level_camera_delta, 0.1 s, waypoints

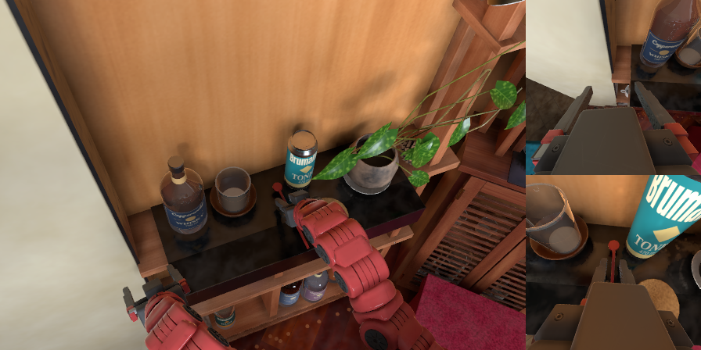R 76 1022 574, -26 73 63, 93 1 38, 23. L -198 938 343, -36 71 61, 86 0 51, 80. Camera 1054, 2 85 53, 100 -2 0

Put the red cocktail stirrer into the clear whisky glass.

R473433495528489522477 L500499499500501500500
